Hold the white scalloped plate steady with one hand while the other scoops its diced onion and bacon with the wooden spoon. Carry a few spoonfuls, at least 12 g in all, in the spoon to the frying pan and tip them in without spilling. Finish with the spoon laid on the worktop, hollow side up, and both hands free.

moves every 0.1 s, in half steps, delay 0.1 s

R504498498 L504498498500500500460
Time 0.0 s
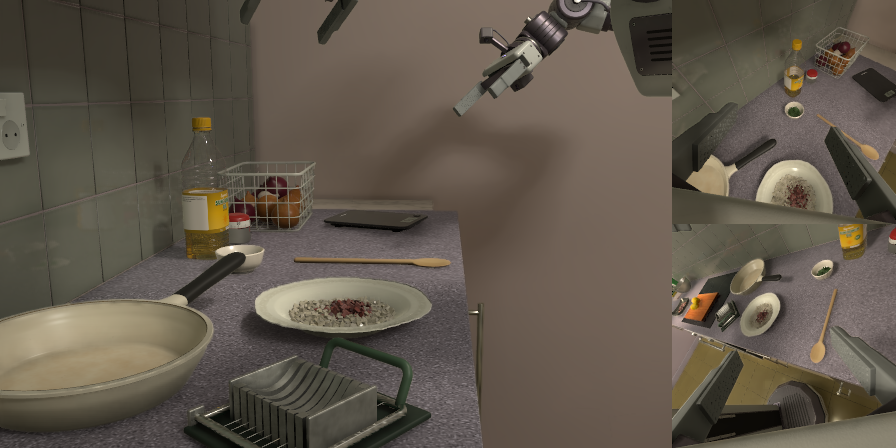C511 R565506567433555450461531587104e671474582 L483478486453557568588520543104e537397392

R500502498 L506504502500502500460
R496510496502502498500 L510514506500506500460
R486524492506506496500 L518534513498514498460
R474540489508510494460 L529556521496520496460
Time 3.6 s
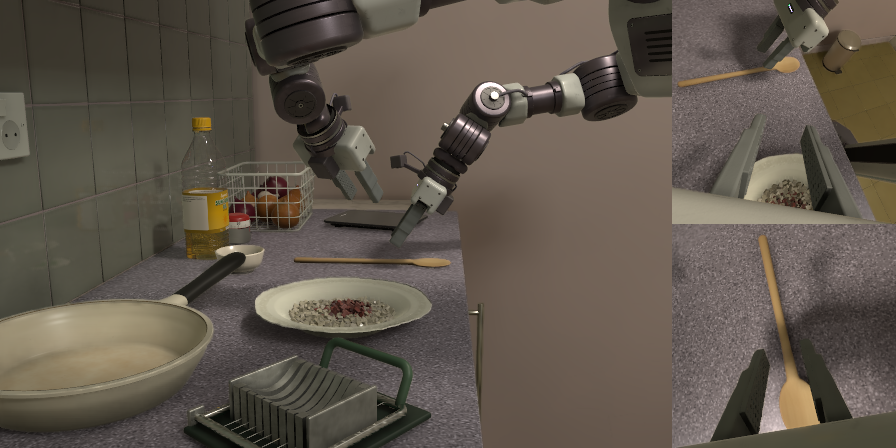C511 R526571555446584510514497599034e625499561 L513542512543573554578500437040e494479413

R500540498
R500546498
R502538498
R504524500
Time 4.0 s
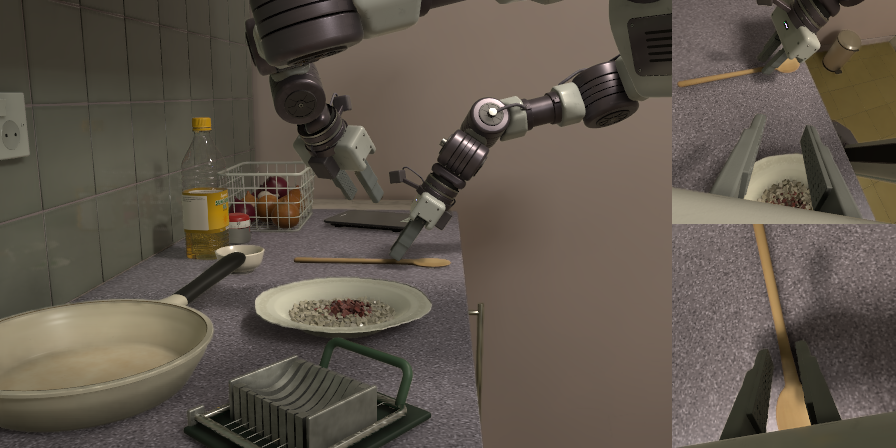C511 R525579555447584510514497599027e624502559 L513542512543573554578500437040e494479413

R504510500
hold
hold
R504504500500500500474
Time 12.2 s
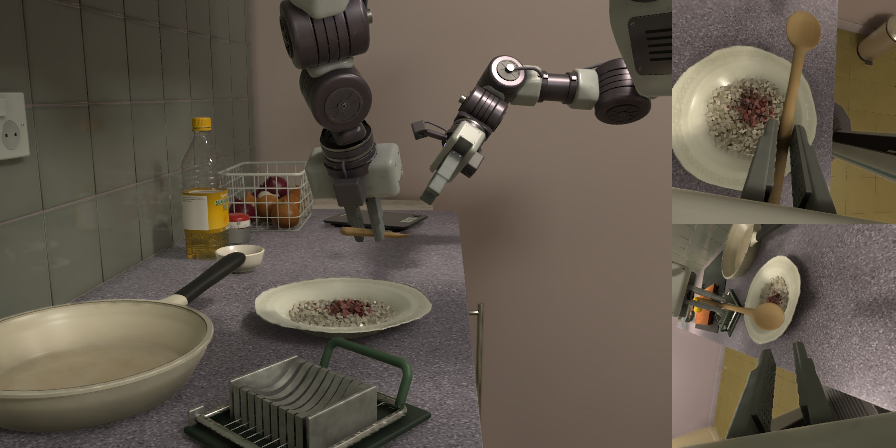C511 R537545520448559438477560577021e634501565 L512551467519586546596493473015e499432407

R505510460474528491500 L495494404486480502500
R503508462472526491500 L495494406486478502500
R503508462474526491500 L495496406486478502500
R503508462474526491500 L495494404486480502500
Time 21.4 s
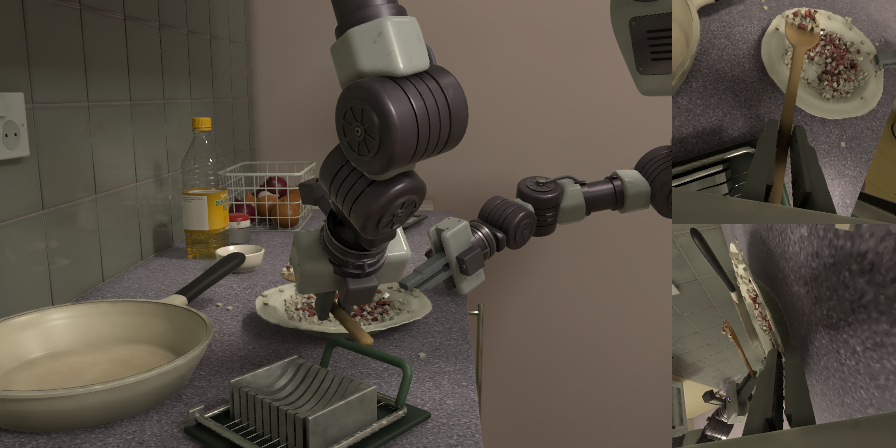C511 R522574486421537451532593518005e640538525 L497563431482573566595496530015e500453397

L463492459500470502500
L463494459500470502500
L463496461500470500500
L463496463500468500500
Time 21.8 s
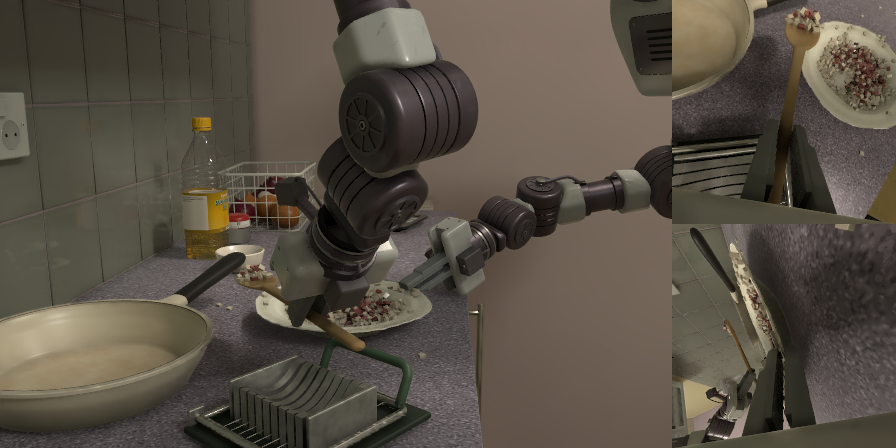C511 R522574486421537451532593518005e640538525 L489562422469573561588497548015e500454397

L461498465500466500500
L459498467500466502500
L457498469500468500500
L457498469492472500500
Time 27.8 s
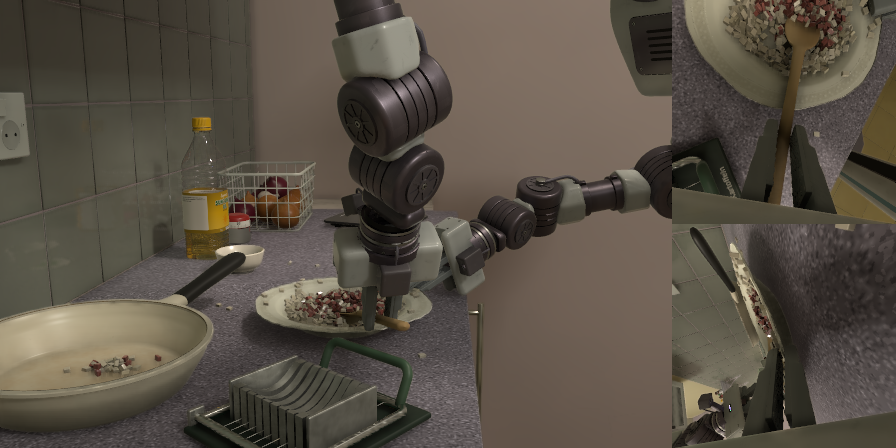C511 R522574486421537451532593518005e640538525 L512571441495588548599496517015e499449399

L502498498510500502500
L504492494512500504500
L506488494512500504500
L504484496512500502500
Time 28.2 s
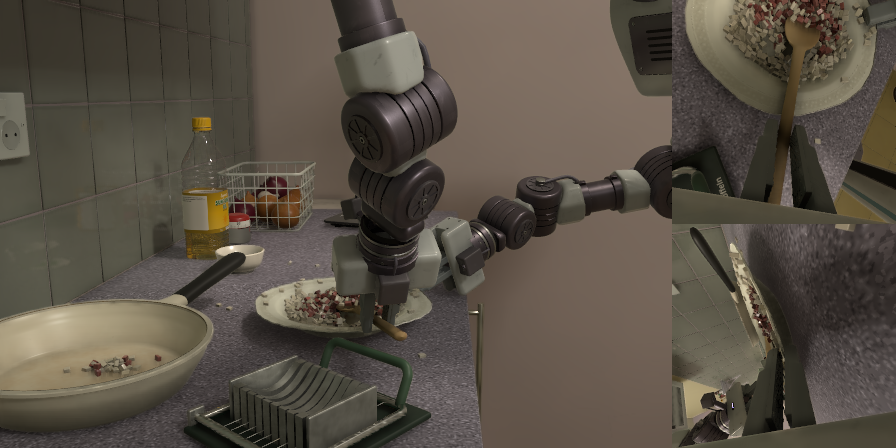C511 R522574486421537451532593518005e640538525 L512572442494584554599497516015e499452399

L502482496512500502500
L502480496514500502500
L504478496514500504500
L504478498514500504500
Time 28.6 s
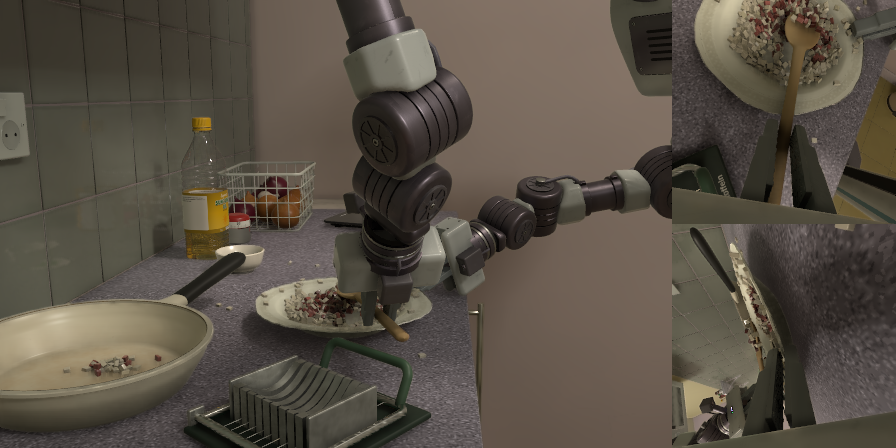C511 R522574486421537451532593518005e640538525 L512569441493579561599496516015e499453398

L504480498512500504500
L504484498510500502500
L502488500
L502494500504500500500
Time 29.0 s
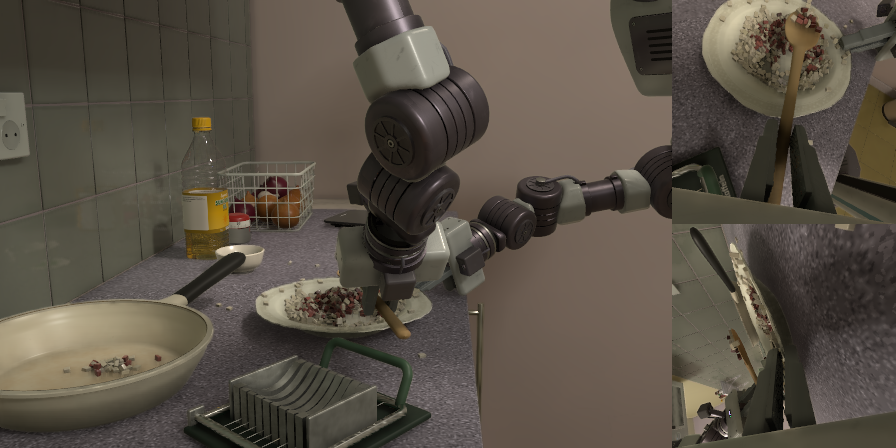C511 R522574486421537451532593518005e640538525 L512565441492574567599497515015e499455398

hold
hold
hold
hold
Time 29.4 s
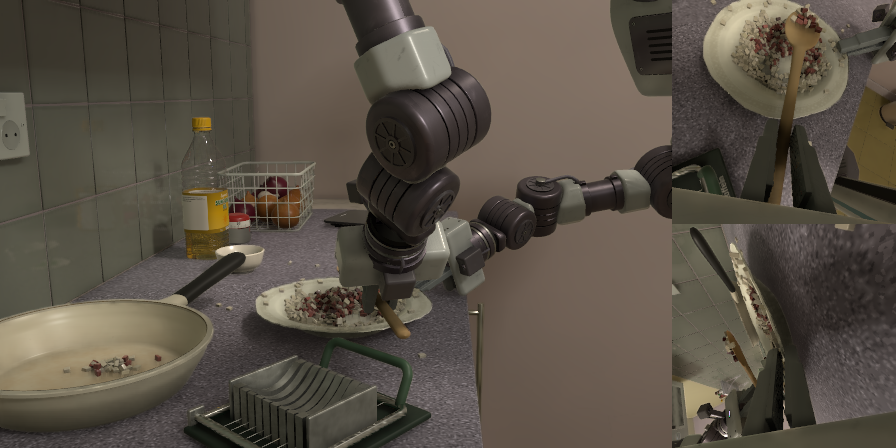C511 R522574486421537451532593518005e640538525 L512564441492573568599496515015e499455398

hold
L500498496500498500500
L496498492500496500500
L490496486500492500500
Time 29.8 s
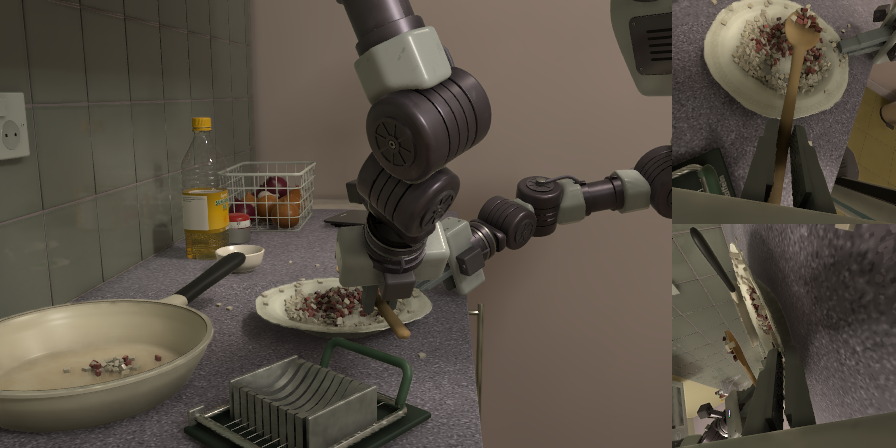C511 R522574486421537451532593518005e640538525 L512564441492573568599496516015e499455398

L485494480500490502500
L477494471500486502500
L471492465500482500500
L465490461500480500500
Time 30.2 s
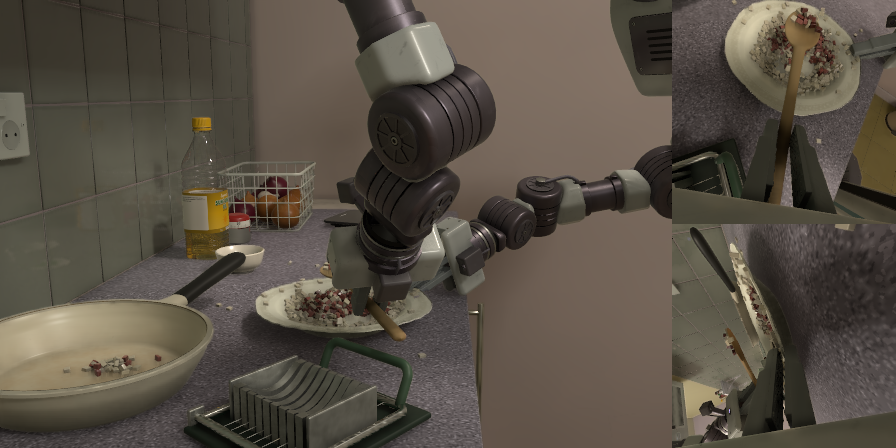C511 R522574486421537451532593518005e640538525 L507564436486573567597497524015e499455398

L461490459500478500500
L459492457500476502500
L457492459500474502500
L457494459500474502500
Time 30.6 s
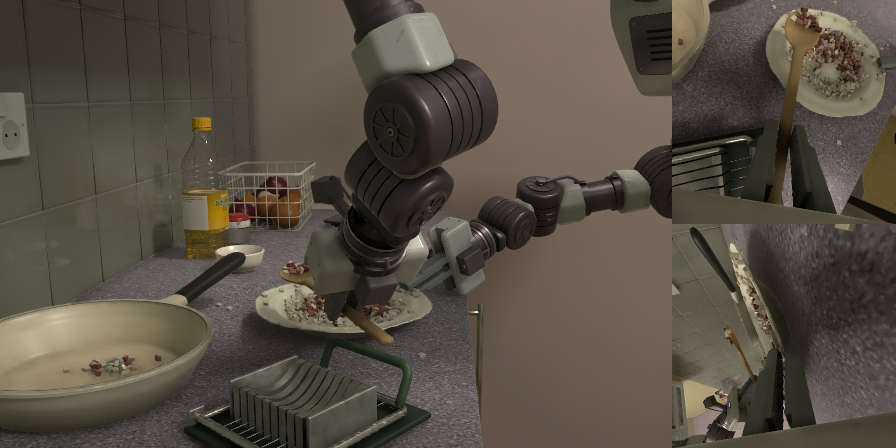C511 R522574486421537451532593518005e640538525 L499562428476573564592496538015e499455397

L457494461500474500500
L457496461500472500500
L457496461500472500500
L455498464500470502500
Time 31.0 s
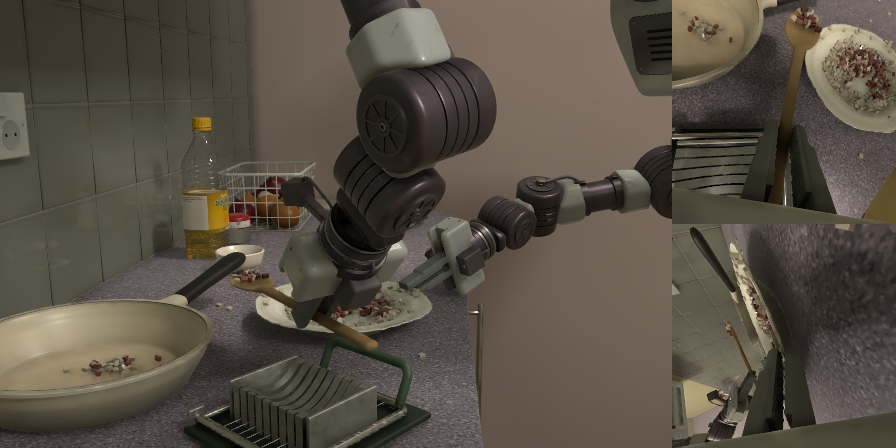C511 R522574486421537451532593518005e640538525 L490562421465573559584496555015e500456397

L453498466500470502500
L453498468500470502500
L451498468498472500500
L453498470492476498500
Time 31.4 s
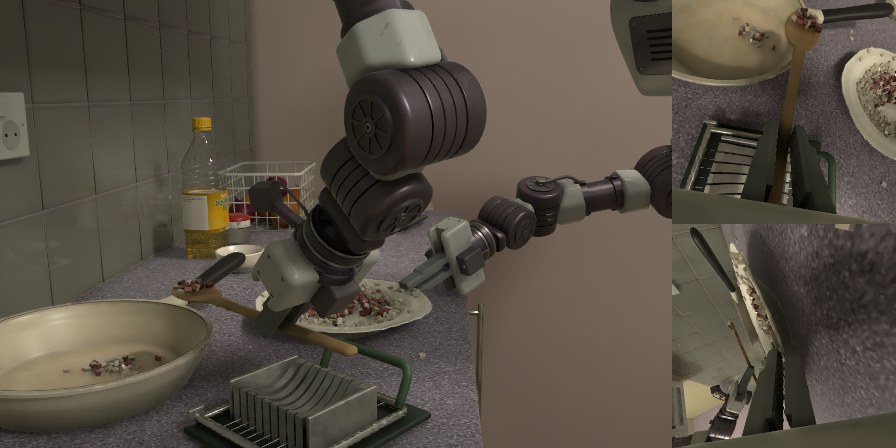C511 R522574486421537451532593518005e640538525 L480562414454573551571496570015e500456397

L453498470484480497500
L459498471474486495500
L463498473466490493500
L467494475462494493500
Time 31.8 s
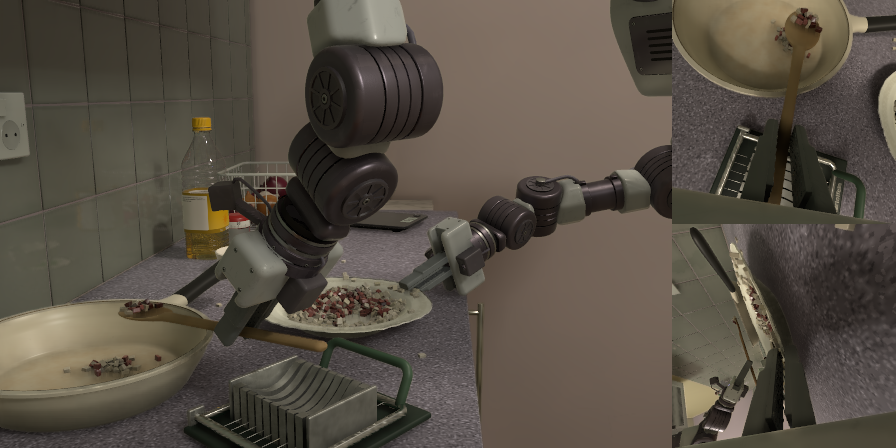C511 R522574486421536451532593518005e640538525 L471562408450579535562504578015e499449398

L471490479462500493500
L477484483460504493500
L484478487460508495500
L488476490462510495500
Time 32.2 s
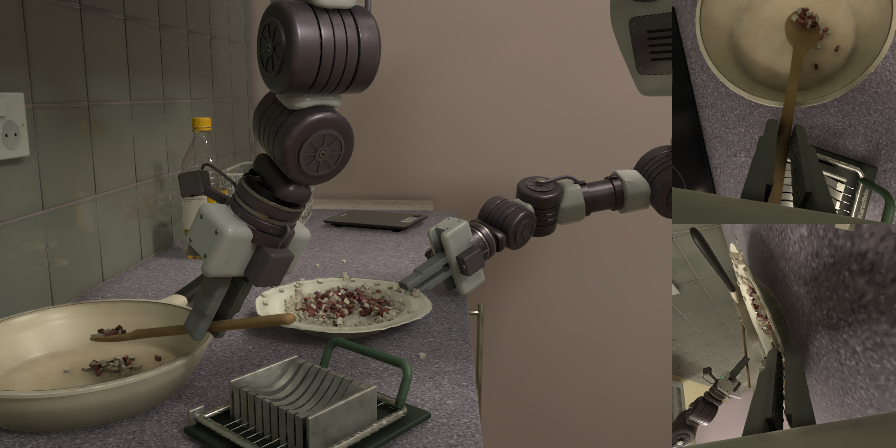C511 R522574486421536451532593518005e640538525 L465560405454588513563522575015e500436403

L488476494462512497500
L488476496462512497500
L490476500464512497500
L492478500470510497500
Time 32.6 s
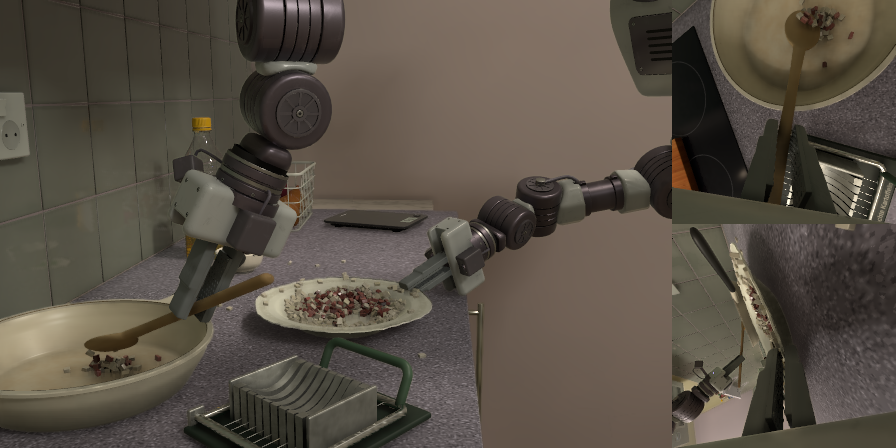C511 R521574486421536451532593518005e640538525 L462556404456590493569539562015e500428409

L494482500476508497500
L496488500482504499500
L500492500488502500500
hold
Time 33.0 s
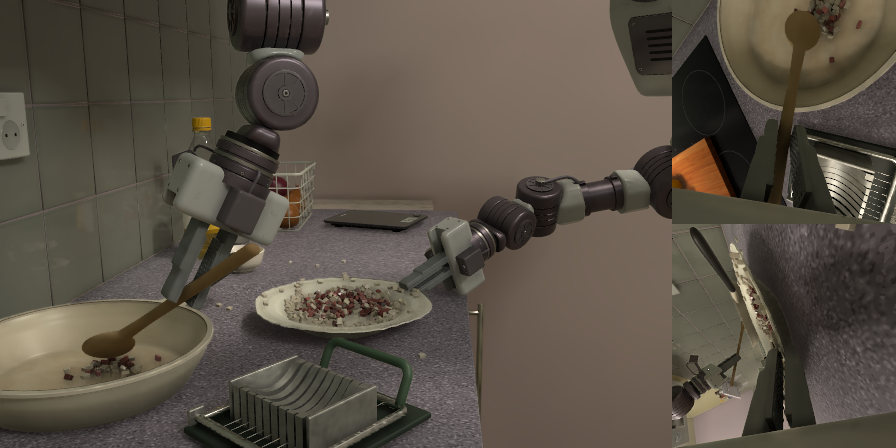C511 R521574486421536451531593518005e640538525 L460553405457588481572546552015e499426413

hold
hold
hold
hold
L508494502504502500500
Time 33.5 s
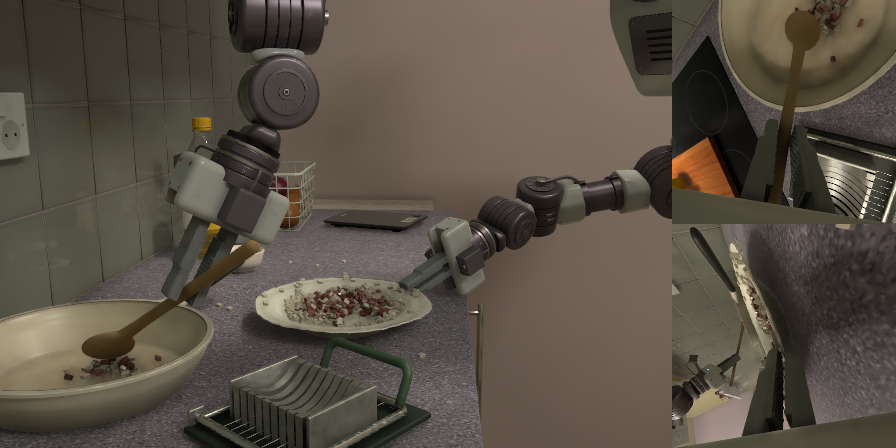C511 R521574486421536451532593518005e640538525 L460553405457588480572547551015e498426414

L514490504508504500500
L528482507516506501500
L540476513524508503500
L557474516528514501500
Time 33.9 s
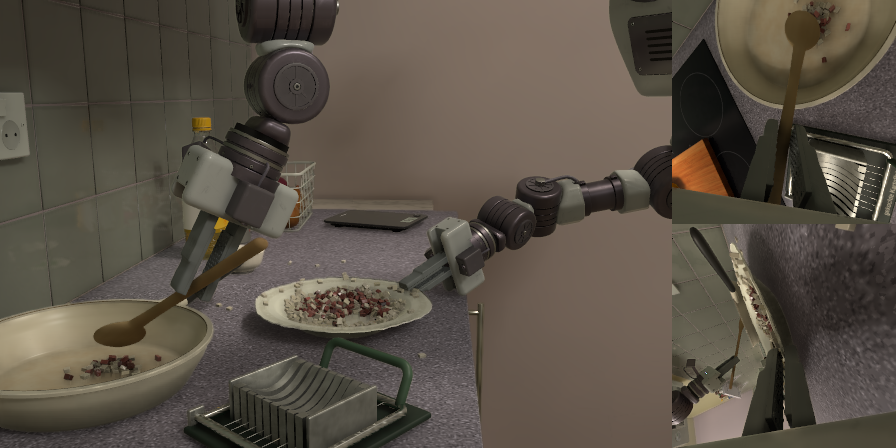C511 R521574486421536451531593518005e640538525 L463551406456589488574543552015e500423413

L565476516528518499500
L573484516526522495500
L575492513522526491500
L576500511516526487500
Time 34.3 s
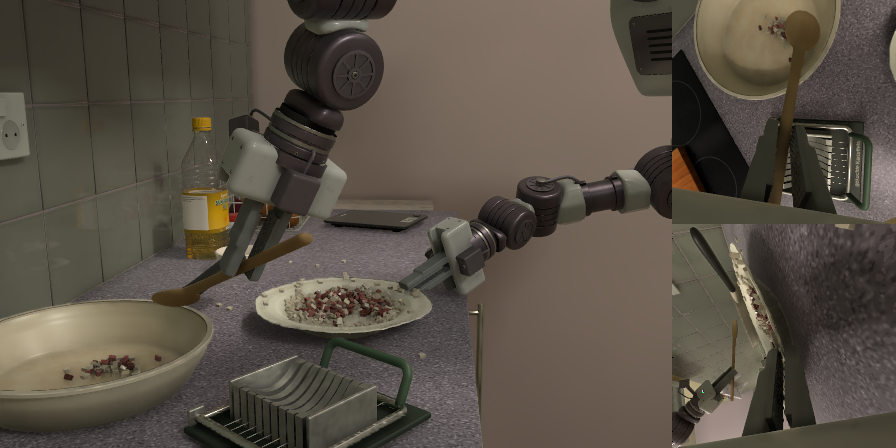C511 R522574486421536451532593518005e640538525 L476547409457590509581533549015e505419407

L576504511511526484500
L578506511505524482500
L578506511503524480500
L581506513499522476500
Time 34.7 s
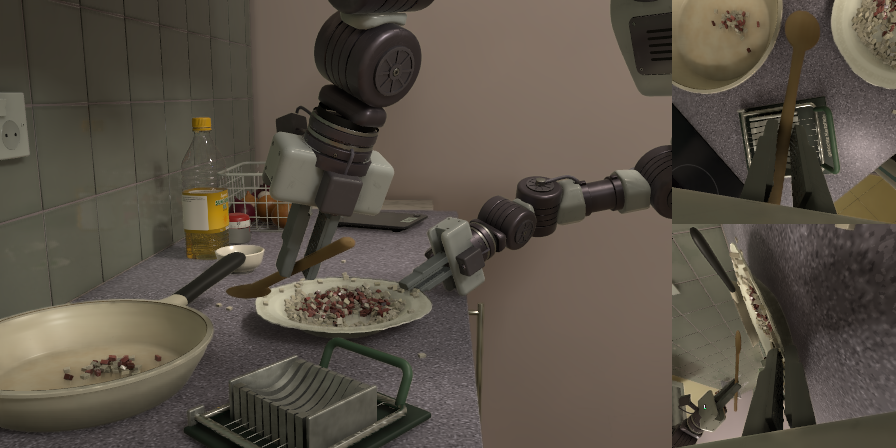C511 R522574486421536451532593518005e640538525 L490548411470593522591521536015e506420404

L578506511495520474500
L577506513493518472500
L571508514493516474500
L555516518493512480500
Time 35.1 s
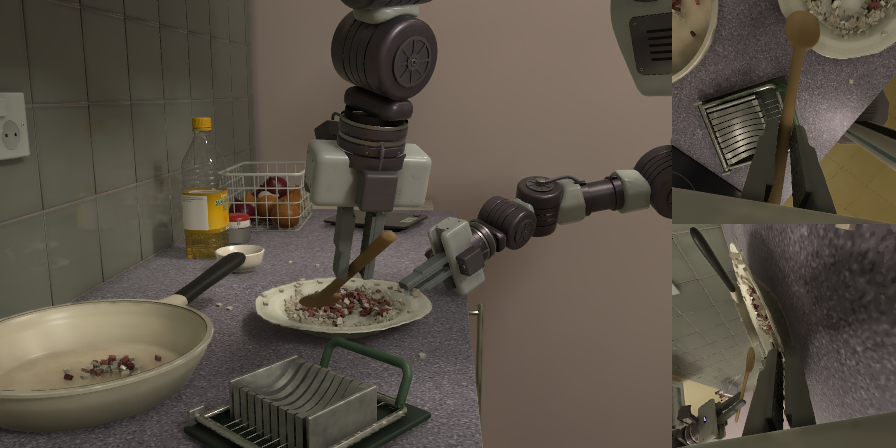C511 R521574486421536451532593518005e640538525 L505549414490597522597505523015e505418407

L537522521494508486500
L517526527496504492500
L505524530
L499526532502500500500
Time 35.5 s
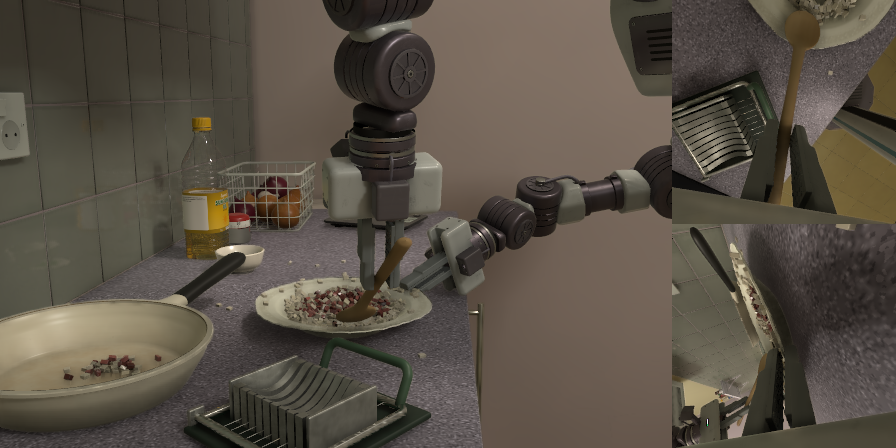C511 R521574486421537451532593518005e640538525 L511554419500598518598497518015e503421409

L497526530506500502500
L497528528512500502500
L499530526516500503500
L499532522520500503500
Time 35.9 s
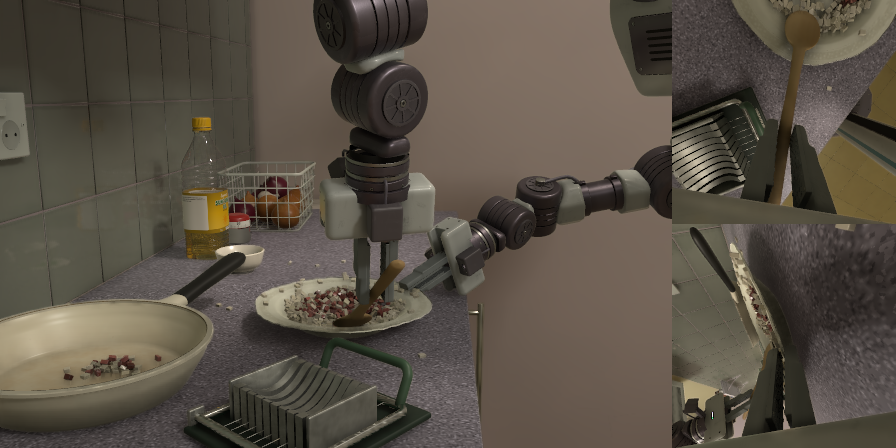C511 R522574486421537451532593518005e640538525 L510560425499597523598496518015e501427408

L499532522520500505500
L497528526520500505500
L499524528518500503500
L499520530514500502500
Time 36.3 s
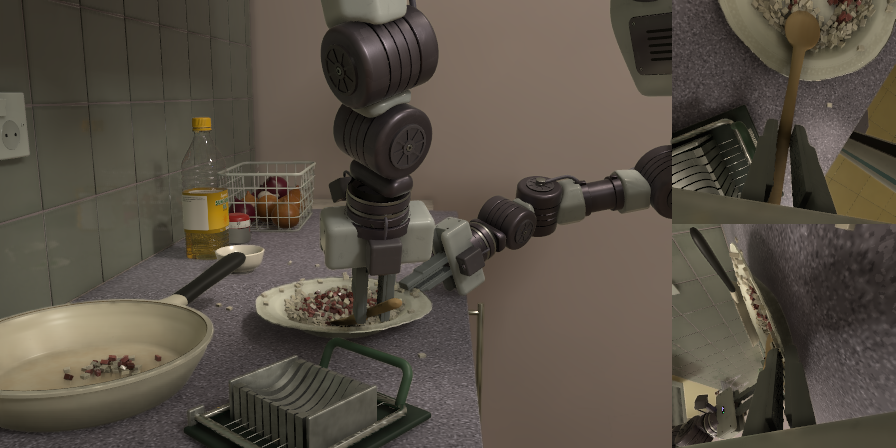C511 R522574486421537451532593518005e640538525 L509566430497593536598497517015e499437403

L497516530510500502500
L497512530510500504500
L497512530510500504500
L497512530508500502500
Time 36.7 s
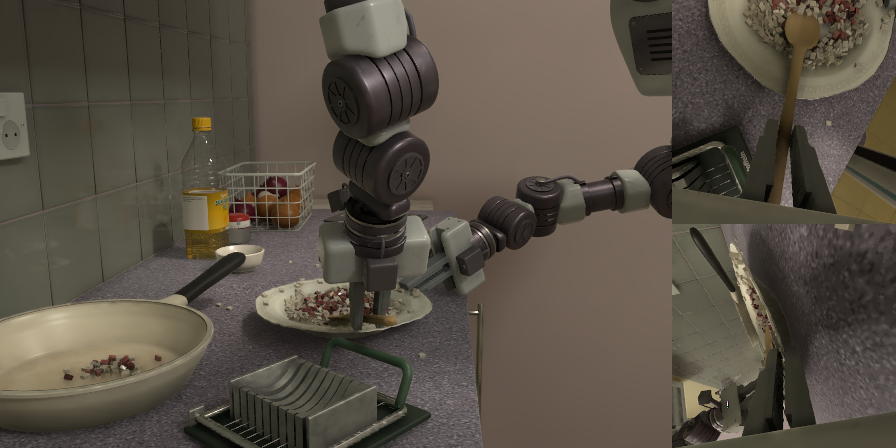C511 R522574486421536451532593518005e640538525 L508570436495590544599497517015e499443401

L497512530508500502500
L497510530508500502500
L499510528510500502500
L501506518510500502500
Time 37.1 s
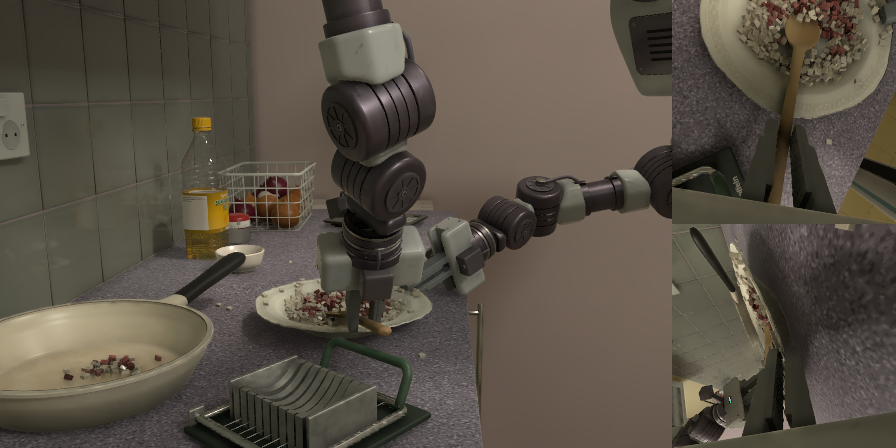C511 R522574486421537451532593518005e640538525 L507572442495587549599497516015e498448400

L502502506510500502500
L502494496508500502500
L504488492508500502500
L504484494510500502500
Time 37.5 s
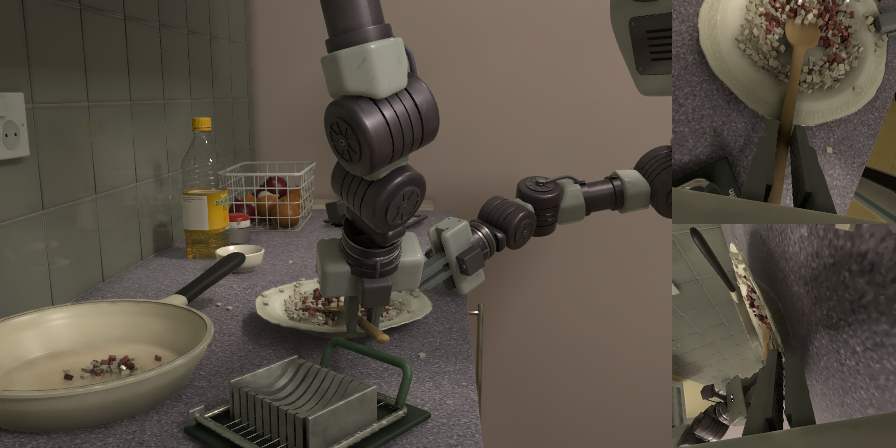C511 R522574486421537451532593518005e640538525 L507572443494584554599497516015e498452400

L504482496510500502500
L504480496512500502500
L504478496512500504500
L504478498514500504500
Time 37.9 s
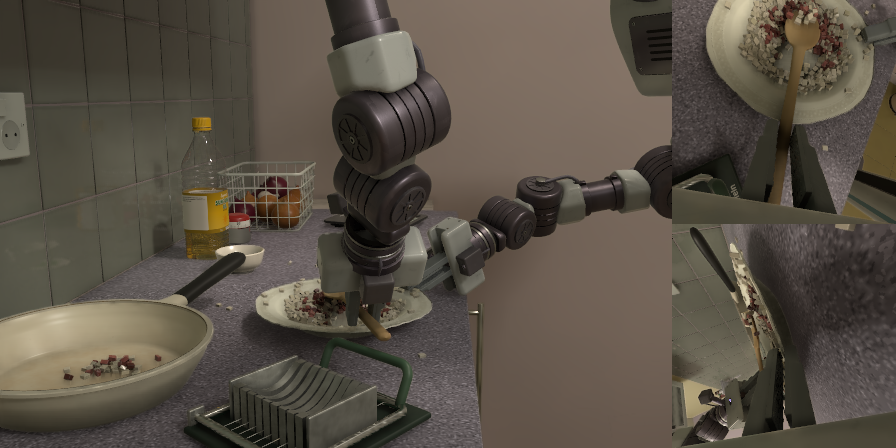C511 R522574486421537451532593518005e640538525 L507569442493580560599496516015e498452400

L504478498514500504500
L504480498512500502500
L502484498510500502500
L502490500
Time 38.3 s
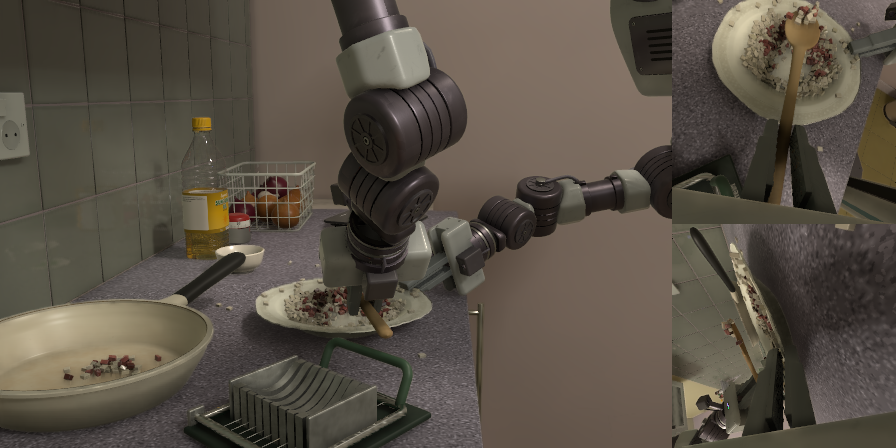C511 R522574486421537451532593518005e640538525 L507565442492574566599497516015e499453399

hold
hold
L502498500
hold
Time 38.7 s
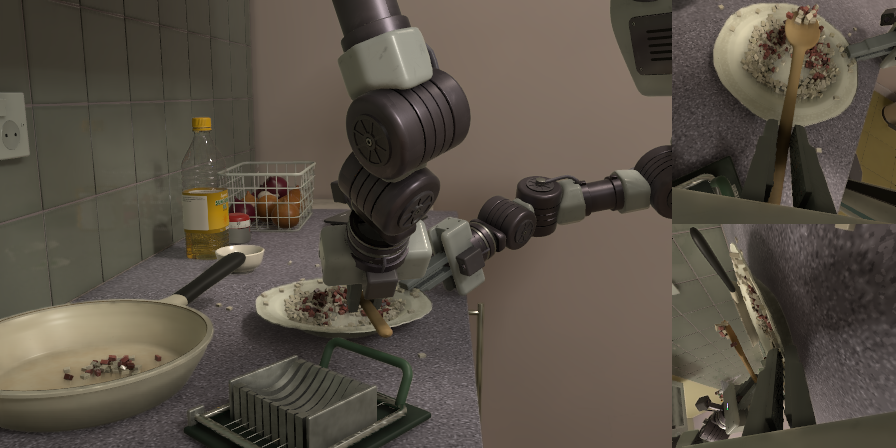C511 R522574486421536451532593518005e640538525 L507565442492573568599497516015e499453399

hold
hold
hold
hold
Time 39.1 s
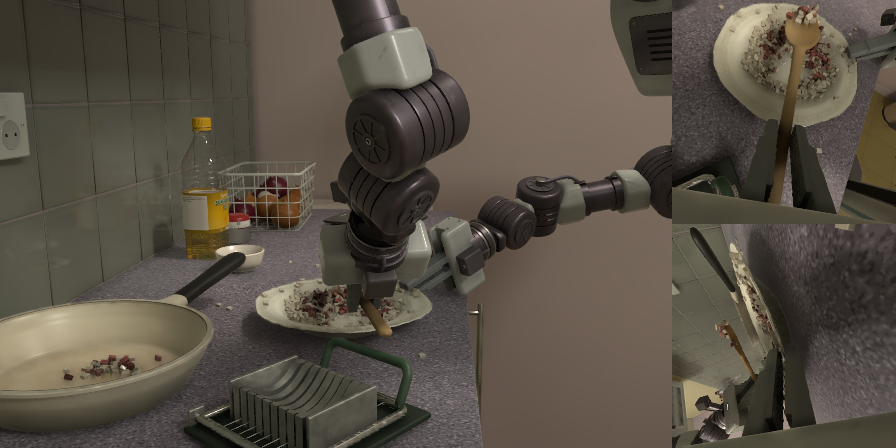C511 R522574486421536451532593518005e640538525 L507565442492573568599497516015e499453399

L500498496500498500500
L498498492500496500500
L491496484500494500500
L487494478502490500500
L479492471502486500500
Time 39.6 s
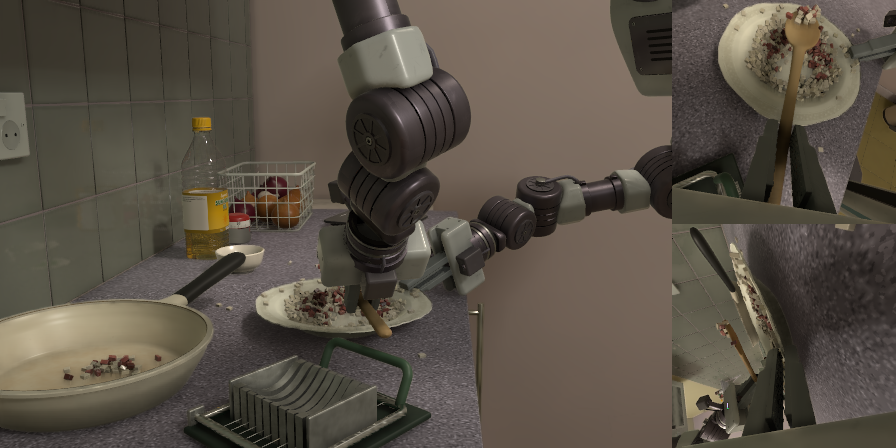C511 R522574486421536451532593518005e640538525 L506564441490573567598497518015e499453399

L475492465500482500500
L467490461500480502500
L465490457500478502500
L463492457500476500500
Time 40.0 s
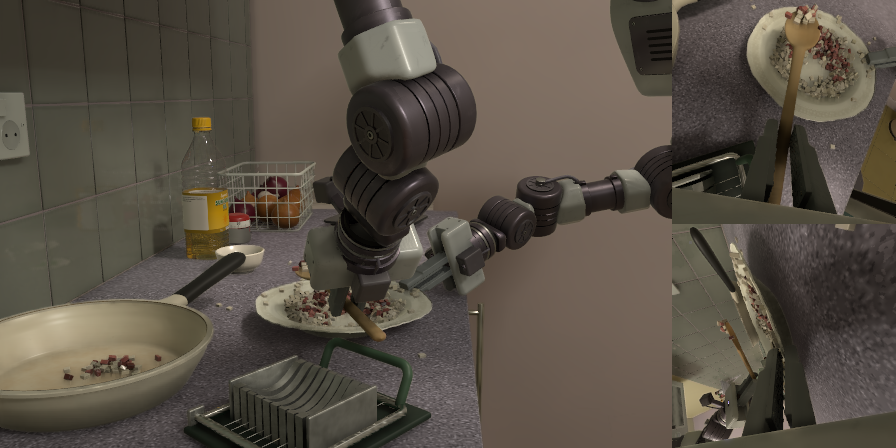C511 R522574486421537451532593518005e640538525 L501563434483573566596496529015e499454398

L463492457500474500500
L463492459500472502500
L463494459500472502500
L461496461500472500500
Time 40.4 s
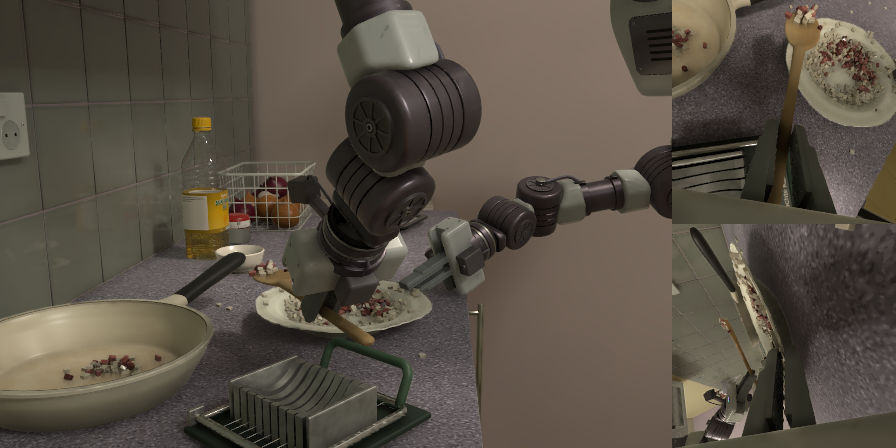C511 R522574486421537451532593518005e640538525 L493562426472573562589496545015e499454398

L461498461500472500500
L459498461500470502500
L459498463500470502500
L457498467500470500500
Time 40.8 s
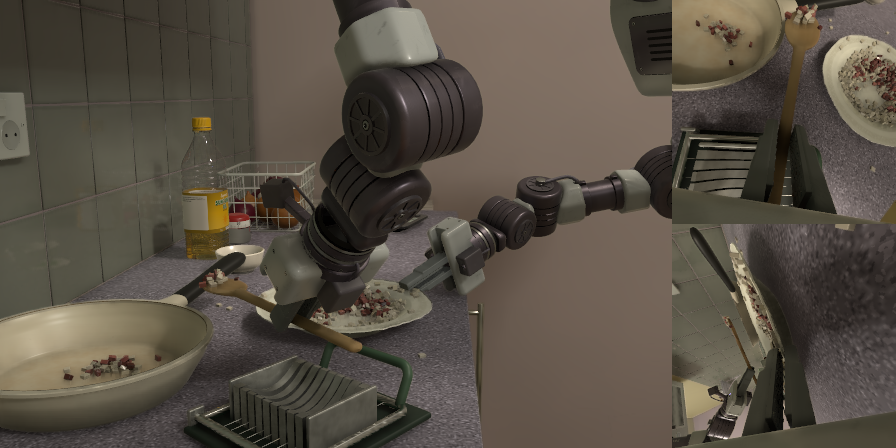C511 R522574486421537451532593518005e640538525 L484562418460573556579496561015e499456398

L455498468498472500500
L455498468490476498500
L459498467480480497500
L463498469472486495500
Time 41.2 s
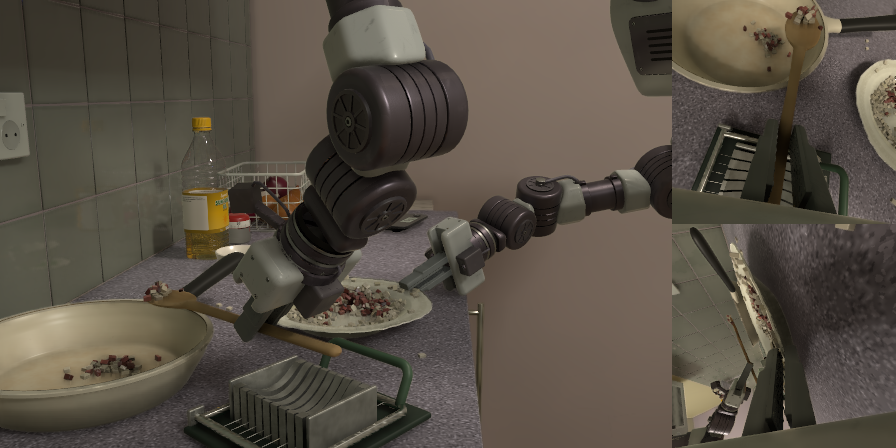C511 R522574486421537451532593518005e640538525 L475562412451574546566497575015e499454398

L467498471466492493500
L469494475462496493500
L473488479462500493500
L479482485462504495500
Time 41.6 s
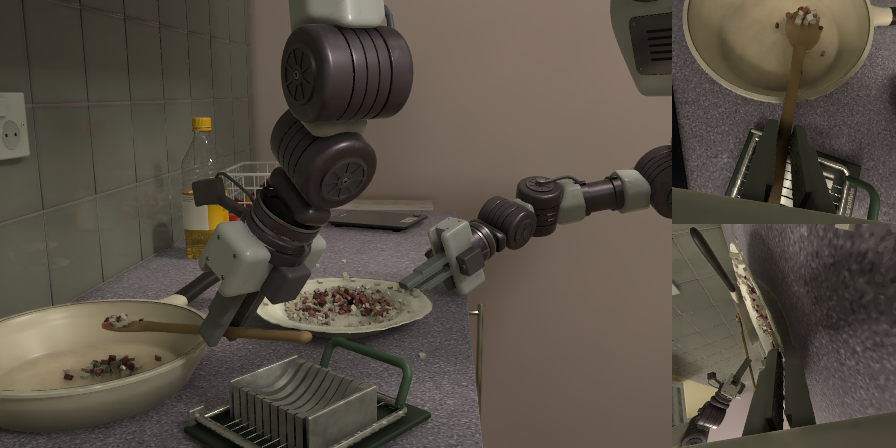C511 R522574486421536451532593518005e640538525 L468562406452584525561512578015e499442402

L486478488462508495500
L488476490462510495500
L490476494462512495500
L488476496464512497500
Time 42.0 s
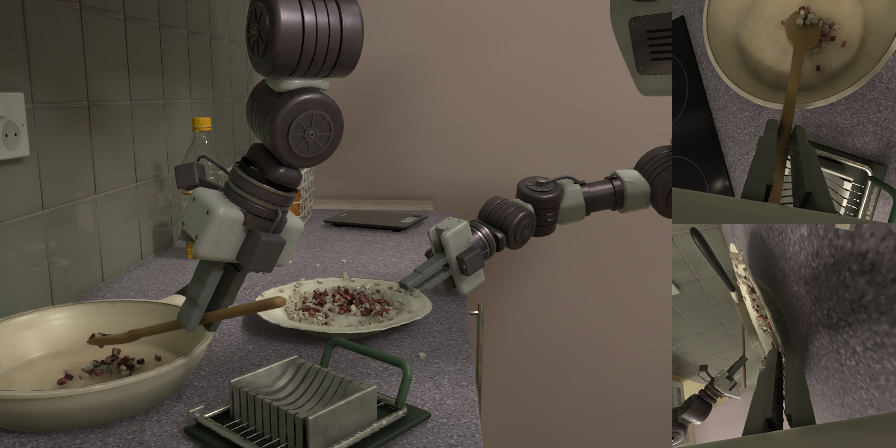C511 R521574486421536451531593518005e640538525 L464558404455589505565529570015e499431407

L490476500466512497500
L492480500470510497500
L494484502476508499500
L498488500482504499500
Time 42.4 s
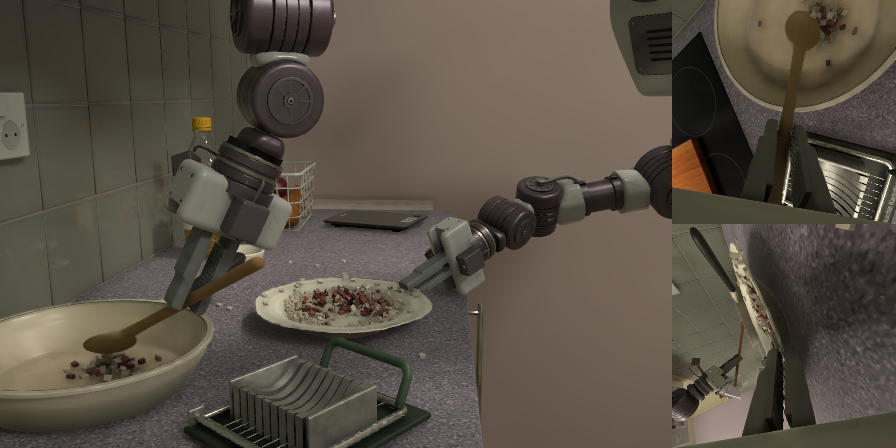C511 R521574486421536451531593518005e640538525 L461554404457589487571542556015e498426414

L500492500490502498500
L500496500496502500500
L502498498
hold
